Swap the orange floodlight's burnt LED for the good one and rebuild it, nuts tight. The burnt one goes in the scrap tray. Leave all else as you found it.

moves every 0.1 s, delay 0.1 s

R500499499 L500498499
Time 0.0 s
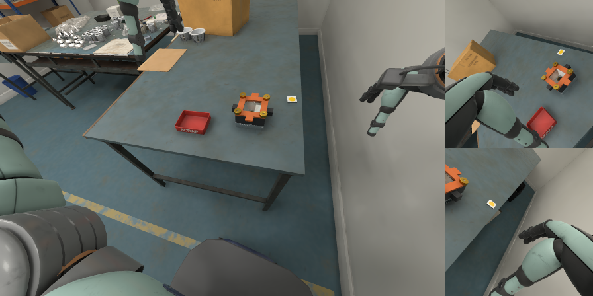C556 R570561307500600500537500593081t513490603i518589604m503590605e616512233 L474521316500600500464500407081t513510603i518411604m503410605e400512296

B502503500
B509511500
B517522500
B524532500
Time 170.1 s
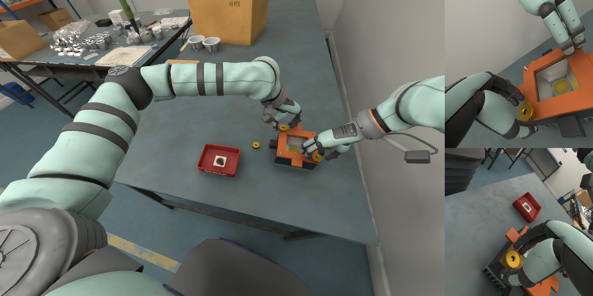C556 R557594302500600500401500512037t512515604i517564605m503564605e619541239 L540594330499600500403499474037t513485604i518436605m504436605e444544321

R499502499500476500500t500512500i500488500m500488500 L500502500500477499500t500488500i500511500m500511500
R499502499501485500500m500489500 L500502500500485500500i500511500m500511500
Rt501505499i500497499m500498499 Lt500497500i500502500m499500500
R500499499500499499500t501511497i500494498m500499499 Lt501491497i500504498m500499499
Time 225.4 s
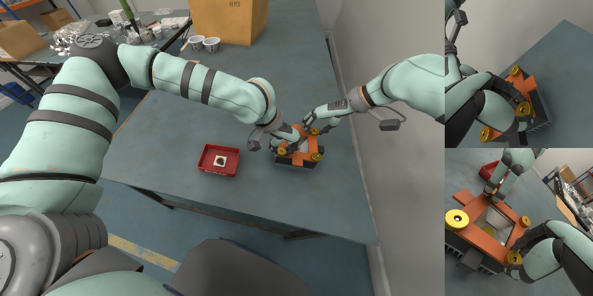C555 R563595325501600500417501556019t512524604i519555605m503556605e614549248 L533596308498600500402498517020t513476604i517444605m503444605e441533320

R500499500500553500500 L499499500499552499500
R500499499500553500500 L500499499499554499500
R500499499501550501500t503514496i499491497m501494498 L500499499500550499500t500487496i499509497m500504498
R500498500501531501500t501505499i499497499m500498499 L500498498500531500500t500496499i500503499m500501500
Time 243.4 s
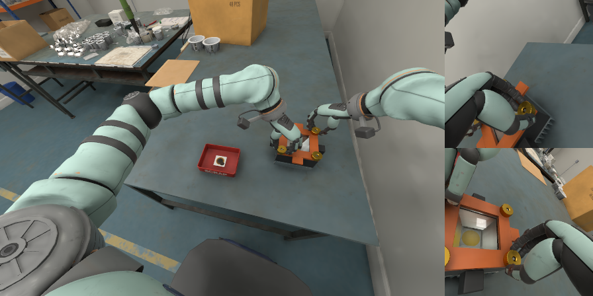C556 R564595326499600500445500584018t509524604i519555605m504556605e617546245 L534595310500600500414500550018t516476604i516443605m503446604e443559320

R500499500500510500500
hold
R501499500500503499500t510525490i497485494 Lt495477491i501517494
hold
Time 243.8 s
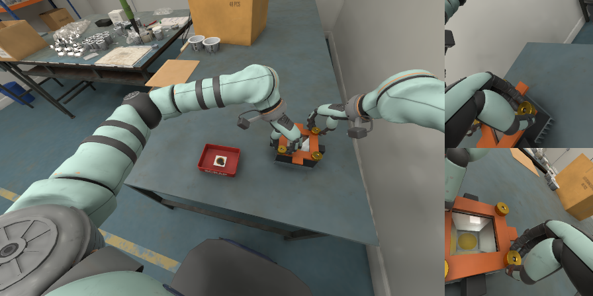C556 R564595326499600500455500589018t510524604i520554605m504556605e617544245 L534595310500600500414500550018t515476604i517444605m503446604e443559320

hold
R500499500500505500500
R501499500500509500500
R501499500500510500500
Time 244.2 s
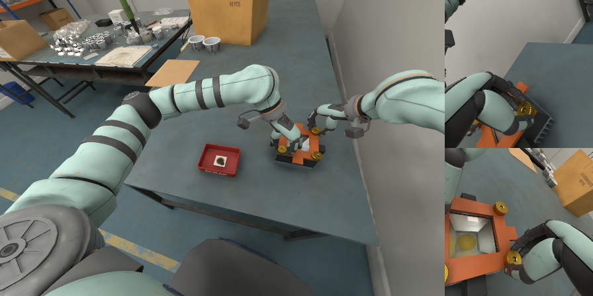C556 R564595326500600500461500592019t511524604i519555605m503555605e617544245 L534595310500600500414500550018t513475604i519444605m503445604e444559320

R501499500500510500500t509525490
R500499500500507500500
Lt496478491i498516495m501506498
hold
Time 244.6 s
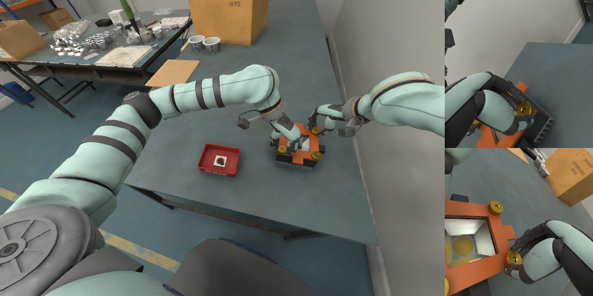C556 R564595326499600500469500595019t512524604i519554605m503555605e616543245 L534595310500600500413500550018t513475604i519444605m503445604e444559320

hold
Rt505513496i499492498m500496499 Lt498488497i500508498m501503499
Rt499500500i500499500m500499500 L500499499501500500500t501500500i501500500m500501500
Rt500499500i500501500m500501500 Lt500501500i501499500m500499500
R501499499t500499500i500502500m500502500 L500499499500501500500t500501500i500498500m500498500
Rt501499500i500502500m500503500 Lt499501500i500498500m500497500
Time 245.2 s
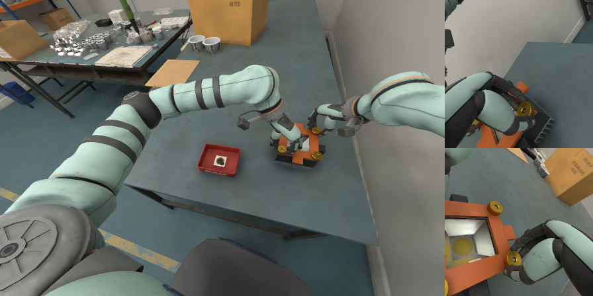C556 R564595326499600500469500595022t511521604i519555605m503556605e616543245 L534595310500600501413500550021t514478604i519443605m503445604e443558320

R500496498t501498500i500502500m500503500 L499496499500499500500t499502500i500497500m500497500
R501484497500499500500t501491500i499509500m500508500 L498485500500495500500t499510500i500491500m500491501
R503471492500498500500t501489500i499513500m500510500 L495473501500490500500t499512500i499491500m500490501
R508470478500496500500t500491500i499510500m500508500 L485472504500482500500t500509500m501492501
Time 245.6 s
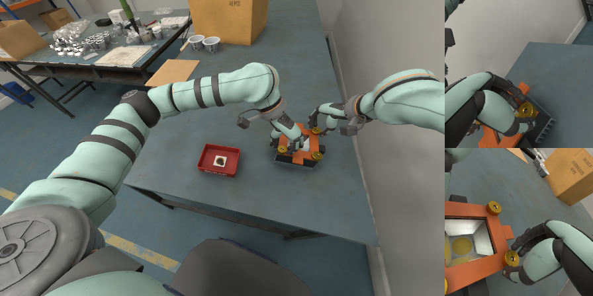C556 R565591325499600500468500595033t512517604i519562605m503562605e617540243 L534591310500600500411500546033t513483604i519437605m503438605e441554320

R515475464500494500500t500496500i499504500 L476475508500476500500t500504500i499497500
R518478457500493500500 L471479510500473500500
R519481456500493500500i500499500 L469481512500472500500m500499500
R519482458499494500500 L469482512500473500500
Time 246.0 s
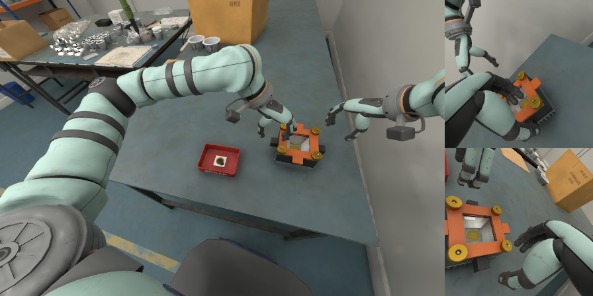C556 R571581312500600500462500592045t512511604i518569605m503568605e623535231 L525582314500600500401500515044t513489604i518432605m503433605e430547319

R518483461499494500500 L471482511499474500500
R514487469499495500500 L475485510499478500500
R509490478499496500500 L481488507500483501500
R505494489 L490493504500490501500
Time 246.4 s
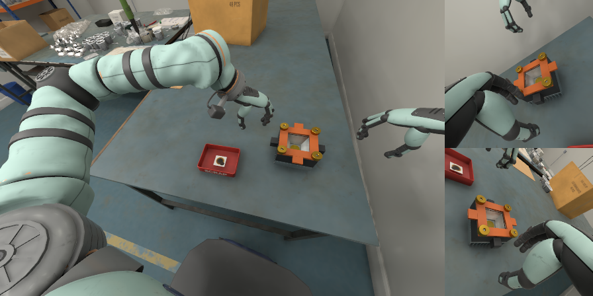C555 R579574295500600500453500588045t512511604i518568605m503568605e627529210 L511575320500600500404500473045t513489604i518432605m503432605e415537314

L497497501
R500499499
R499499499
hold
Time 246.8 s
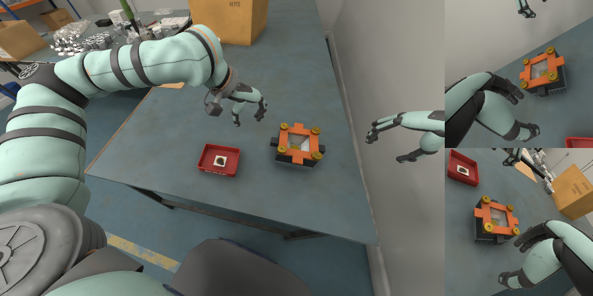C556 R580574293500600500452500588045t512511604i518568605m503568605e627529209 L510574320500600500405500468045t513489604i518432605m503432605e414536314

hold
hold
hold
hold
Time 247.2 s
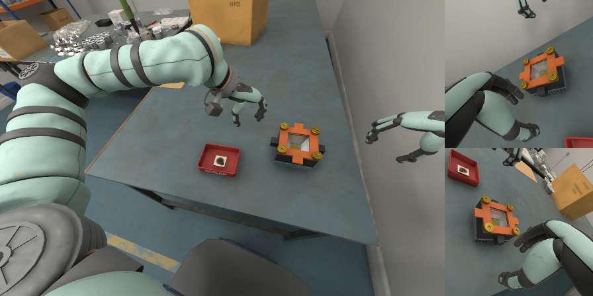C555 R580574293500600500452500588045t512511604i518568605m503568605e627529209 L510574320500600500405500468045t513489604i518432605m503432605e414536314

hold
hold
hold
hold
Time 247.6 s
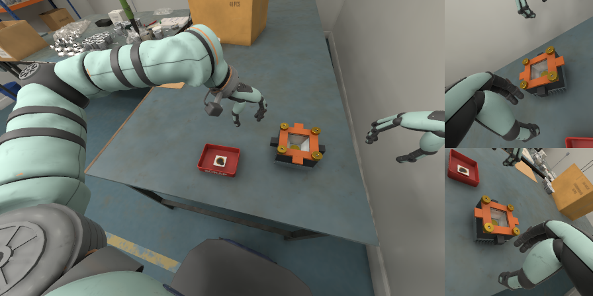C556 R580574293500600500452500588045t512511604i518568605m503568605e627529209 L510574320500600500405500468045t513489604i518432605m503432605e414536314

hold
hold
hold
hold
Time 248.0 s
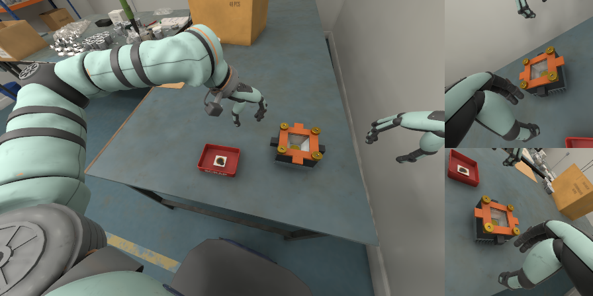C556 R580574293500600500452500588045t512511604i518568605m503568605e627529209 L510574320500600500405500468045t513489604i518432605m503432605e414536314

done
